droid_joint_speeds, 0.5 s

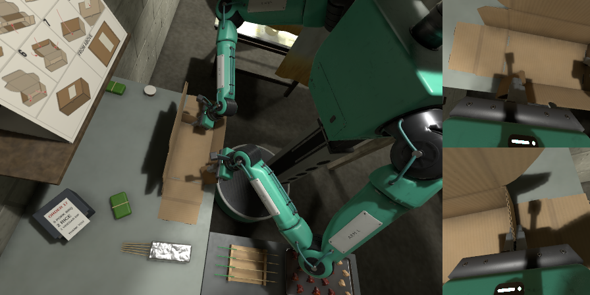R joints 58 33 -112 106 17 -75 116, 489 -161 18, 50 -15 -85, -29 -96 0, 3. L joints 18 31 -57 118 14 -82 45, 458 95 89, 41 -12 -90, -29 -96 0, 0. Torso joints 801. Base. Camera 635 343 876, -26 -38 -88, -96 14 23

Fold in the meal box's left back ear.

[0.00, 0.00, 0.00, 0.00, 0.00, 0.00, 0.00, 1.00, 0.31, 0.11, 0.40, -0.50, 1.15, 0.07, -0.55, 1.00, 0.000, 0.000, 0.000, 0.000]
